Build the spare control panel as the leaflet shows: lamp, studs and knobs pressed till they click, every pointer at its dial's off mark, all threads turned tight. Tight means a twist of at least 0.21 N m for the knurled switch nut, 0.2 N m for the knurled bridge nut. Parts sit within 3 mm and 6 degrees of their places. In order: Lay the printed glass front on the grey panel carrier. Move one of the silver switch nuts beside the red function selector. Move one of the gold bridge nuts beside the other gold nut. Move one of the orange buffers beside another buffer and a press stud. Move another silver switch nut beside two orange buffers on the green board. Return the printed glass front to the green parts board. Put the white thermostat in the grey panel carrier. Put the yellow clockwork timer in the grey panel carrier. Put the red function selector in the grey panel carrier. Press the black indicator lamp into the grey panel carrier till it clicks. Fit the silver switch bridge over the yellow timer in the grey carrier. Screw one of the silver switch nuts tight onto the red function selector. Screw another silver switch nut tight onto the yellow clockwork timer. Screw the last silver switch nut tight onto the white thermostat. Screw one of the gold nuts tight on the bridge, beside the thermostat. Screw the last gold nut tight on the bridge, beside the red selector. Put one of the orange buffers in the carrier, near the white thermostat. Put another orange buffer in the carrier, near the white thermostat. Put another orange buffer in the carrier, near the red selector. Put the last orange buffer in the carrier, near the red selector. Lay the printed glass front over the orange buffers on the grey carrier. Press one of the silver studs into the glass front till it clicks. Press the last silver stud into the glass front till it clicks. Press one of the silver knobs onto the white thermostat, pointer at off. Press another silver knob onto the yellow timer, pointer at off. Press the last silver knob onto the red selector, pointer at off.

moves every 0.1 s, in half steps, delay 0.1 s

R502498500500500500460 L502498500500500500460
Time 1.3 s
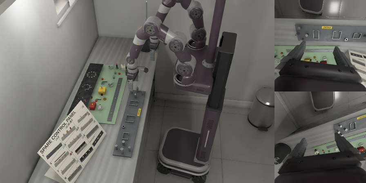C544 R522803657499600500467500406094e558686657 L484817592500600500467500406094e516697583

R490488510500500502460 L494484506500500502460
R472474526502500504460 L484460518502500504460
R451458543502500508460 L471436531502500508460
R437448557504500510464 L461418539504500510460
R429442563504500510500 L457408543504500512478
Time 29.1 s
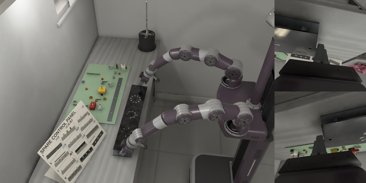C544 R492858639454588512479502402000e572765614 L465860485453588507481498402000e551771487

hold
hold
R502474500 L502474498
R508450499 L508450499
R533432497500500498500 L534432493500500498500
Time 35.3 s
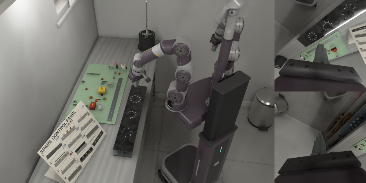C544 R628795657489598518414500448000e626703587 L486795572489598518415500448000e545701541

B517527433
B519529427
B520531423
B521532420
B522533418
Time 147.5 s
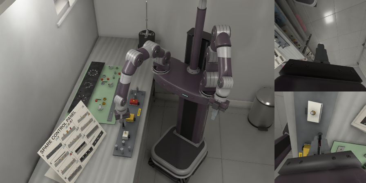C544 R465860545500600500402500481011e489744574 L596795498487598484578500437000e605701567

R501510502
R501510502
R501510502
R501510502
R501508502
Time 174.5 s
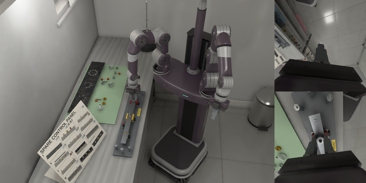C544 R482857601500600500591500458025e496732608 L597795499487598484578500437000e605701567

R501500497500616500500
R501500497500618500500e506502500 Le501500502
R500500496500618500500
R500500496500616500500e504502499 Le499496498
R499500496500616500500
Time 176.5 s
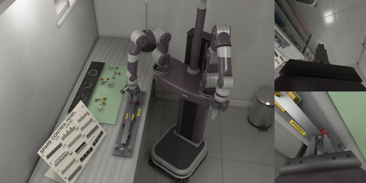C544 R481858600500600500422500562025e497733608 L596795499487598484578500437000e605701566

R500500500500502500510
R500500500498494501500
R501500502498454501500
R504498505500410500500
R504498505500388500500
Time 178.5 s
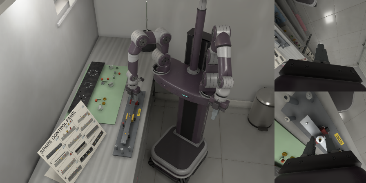C544 R482858600499600500591500459035e497733608 L596795498487598484578500437000e605701567

R501500502500384500500
R501498502500384500500e503500501 Le500498500
R500498500500384500500
R500498500500384500500
R501500502500382500500e503502501 Le500498500
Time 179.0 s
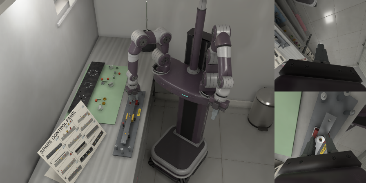C544 R482858600500600500581500559035e497733608 L596795499487598484578500437000e605701566

R501500502500382500500
R500498500500384500500e500500500
R500498500500392500485e500500500
R500500500500430500500
hold
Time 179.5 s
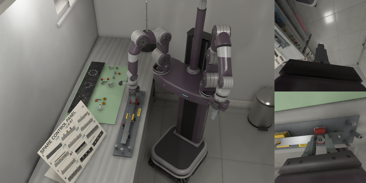C544 R482858600500600500494500600025e497733608 L596795499487598484578500437000e605701566

hold
R500500500498508501500
R500500500498546501494
R500500500500590500500
R500500500500614500500
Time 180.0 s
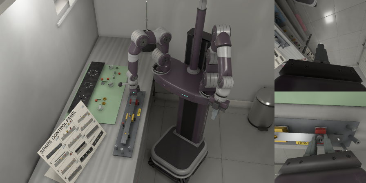C544 R482858600499600500511500599025e497733608 L596795499487598484578500437000e605701566

R500500500500616500500
R500500500500616500500
R500500500500616500500
R499500498500618500500
R499500498500618500500e502502499
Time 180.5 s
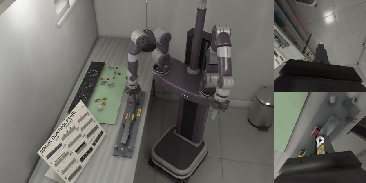C544 R482858600500600500592500540025e496733608 L596795499487598484578500437000e605701566

R499500498500616500500
R499500498501616502500
R499500498501618502500
R499500498500618500500
R499500498498616501500
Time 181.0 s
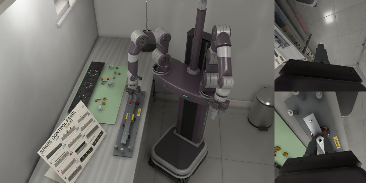C544 R482858600500600500579500439025e496733608 L596795499487598484578500437000e605702567

R499500498501616502500e503502503 Le500498500
R497500499500616500500
R497500499500616500500
R498500501501618502500
R498500501501618502500
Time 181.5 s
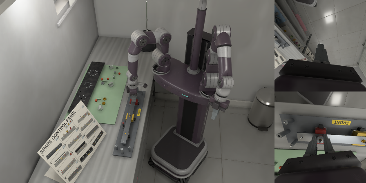C544 R482858600500600500486500401025e496733608 L597795499486598484578500437000e605701567

R498500501500616500500
R498500501500616500500e505502502 Le500498500
R498500501501616502500
R500500500501618502500
R500500500500618500500
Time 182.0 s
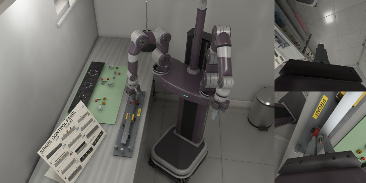C544 R482858600500600500407500463025e496733608 L597795498486598484578500437000e605701566

R500500500500618500500
R500500500500616500500e497500499
R500500500500608500500
R501500502500570500500
R500498500500528500500e503500501 Le500498500
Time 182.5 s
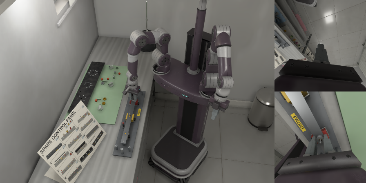C544 R482858600500600499419500558025e495733607 L596795499487598484578500437000e605701567

hold
hold
R501498502500500500510
hold
hold
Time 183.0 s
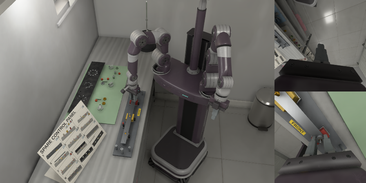C544 R482858600500600500422500563035e496733608 L596795498487598484578500437000e605701567

R500500500
R500500500500492500500
R502500499500452500500
R503500501500410500500
R501498502500388500500
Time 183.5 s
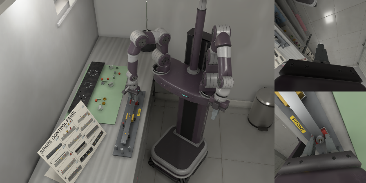C544 R482858600500600500406500534035e496733607 L596795498487598484578500437000e605701567

R500498500500384500500e503500501 Le500498500
R500498500500384500500
R500500500500384500500
R501500502500382500500e501502502 Le500498500
R501500502499382498500
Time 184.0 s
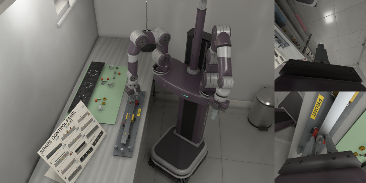C544 R482858600499600500424499435035e496733607 L596795498487598484578500437000e605701566

R500498500499384498500
R500498500500384500500
R503500501500382500500e507502502 Le500498500
R503500501500382500500
R500498500500384500500
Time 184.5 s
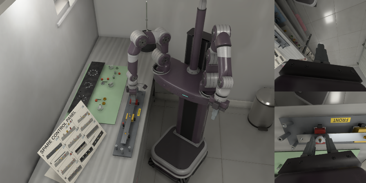C544 R482858600500600500519500402035e496733608 L596795498487598484578500437000e605701566

R500498500500384500500e500500500
R500498500500384500500
R501500502500382500500e505502502 Le501500502
R501500502500382500500
R500498500500384500500e501502502
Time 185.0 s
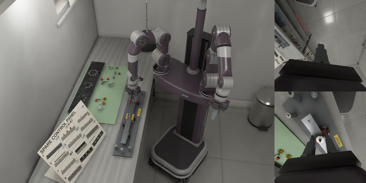C544 R482858600499600500595500468035e496733608 L596795498487598484578500437000e605701566

R500498500500384500500
R500498500500384500500e503502503 Le500500500
R501500502500382500500
R501500502500382500500e503502503 Le500498500
R500498500500384500500
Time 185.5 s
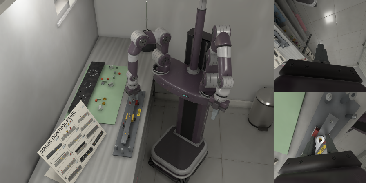C544 R482858600500600500574500567035e496733608 L596795498487598484578500437000e605701566

R500498500500384500500e500500500
R501500502500384500500e498500501
R500500500500390500485
R500498500500430500500e503500503 Le500498500
hold
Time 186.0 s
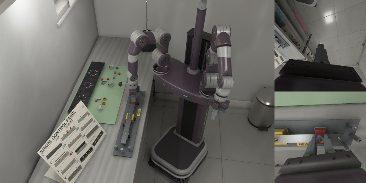C544 R482858600500600500491500600025e497733608 L596795498487598484578500437000e605701566

R500498500500496500500
R500498500500508500494
R500498500500548500500
R500498500500590500500
R500498500500612500500
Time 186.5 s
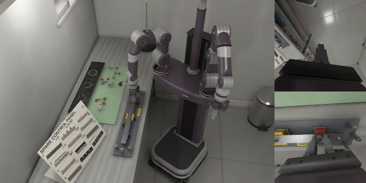C544 R482858600500600500521500598025e497733608 L596795499487598484578500437000e605701566

R500498500500616500500
R500498500500616500500
R500498500500618500500
R500498500500618500500e497500499
R500498500500616500500
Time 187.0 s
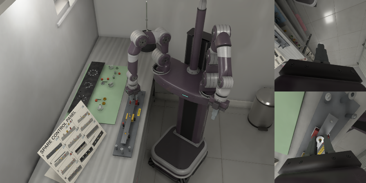C544 R482858600500600500596500529025e496733608 L596795498487598484578500437000e605701566

R500498500500616500500e502500499
R500498500500618500500
R500498500500618500500e503500501 Le500500500
R500498500500616500500
R500498500500616500500e502500499 Le499496498
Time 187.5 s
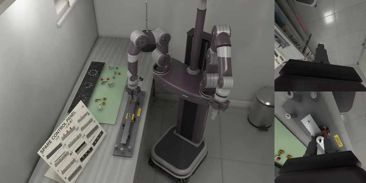C544 R482858600499600500573500431025e496733608 L596795498487598484578500437000e605701566

R500498500500616500500
R500498500500618500500
R500498500500618500500e500500500 Le500498500
R500498500500618500500
R500498500500616500500
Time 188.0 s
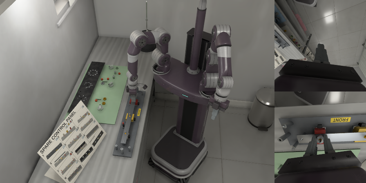C544 R482858600500600500476500403025e495733607 L596795498487598484578500437000e605701566

R500498500500616500500e497500499
R500498500500616500500e503500501
R500498500500618500500
R500498500500618500500e502500499 Le500498500
R500498500500616500500
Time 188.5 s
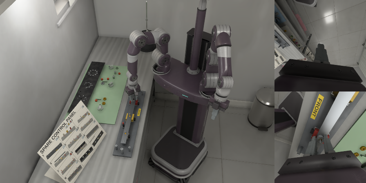C544 R482858600500600500404500474025e495733607 L596795499487598484578500437000e605701566

R500498500501616502500e499500498
R500498500500618500500
R500498500500610500500e500500500
R500498500500570500500
hold
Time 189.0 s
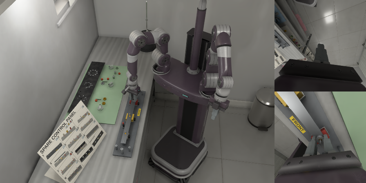C544 R482858600500600500421500561025e495733607 L596795499487598484578500437000e605701566

R500498500500504500500
hold
R500498500500500500510
hold
hold
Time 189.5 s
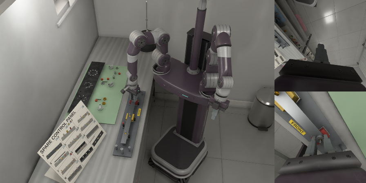C544 R482858600500600500422500563035e495733607 L596795498487598484578500437000e605701566

hold
R503500501500492500500
R503500501500452500500
R500498500500410500500
R500498500500386500500
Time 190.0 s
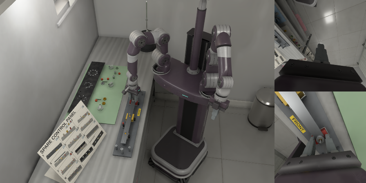C544 R482858600500600500406500534035e494733607 L596795498487598484578500437000e605701566

R500500500500382500500e500500500
R501500502500382500500e503502501
R501498502500382500500e503500501
R500498500500382500500e500500500
R500500500499382498500e500502500
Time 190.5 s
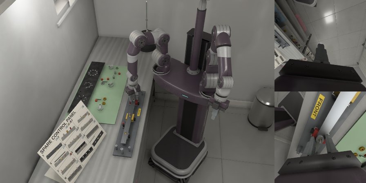C544 R482858600499600500425500434035e495733607 L596795498487598484578500437000e605702567

R500500500499382498500
R500498500500380500500e503500501 Le500498500
R501498502500380500500e503500501
R501498502500382500500e501500502
R503500501499382498500e500502500
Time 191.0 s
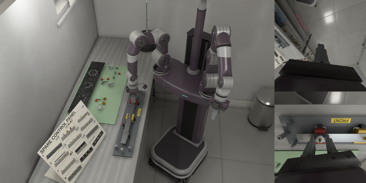C544 R482858600499600500522500402035e495733607 L596795498487598484578500437000e605701567

R502500499500382500500
R500498500500382500500e503500501
R500498500500382500500e503500503 Le499496498
R500500500500382500500e501502502
R501498502500382500500e501500502
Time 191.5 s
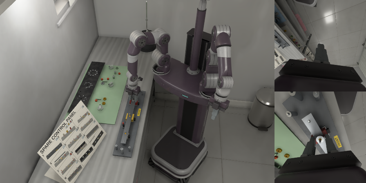C544 R482858600499600500596500472035e495733607 L596795498487598484578500437000e605701566

R501500502500382500500e503500501
R500498500500382500500e501500502
R500498500500380500500e501500502
R500498500500388500485
R501500502500430500500e498500501
